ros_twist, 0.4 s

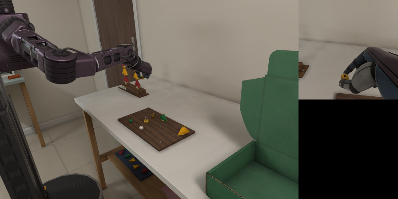R 524 -250 191, 9 56 -82, 99 -17 0, 5, tips 12 26 104, 13 50 106, 6 38 53, -8 36 47, -19 35 43. Base. Camera 110 -1112 458, 42 83 -38, 87 -48 -9

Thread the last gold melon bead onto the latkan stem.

twist: {linear: {x: 0.077, y: 0.196, z: 0.100}, angular: {x: 0.01, y: -0.02, z: 0.21}}
gripper: {position: 0.000}
thumb: {thumb_x: 0.001, thumb_y: -0.011, thumb_z: 0.004}
index: {index_x: -0.002, index_y: 0.009, index_z: 0.003}
middle: {middle_x: 0.000, middle_y: 0.000, middle_z: 0.000}
ring: {ring_x: 0.000, ring_y: 0.000, ring_z: 0.000}
little: {little_x: 0.000, little_y: 0.000, little_z: 0.000}
cmd_vel: {linear: {x: 0.000, y: 0.000}, angular: {z: 0.000}}
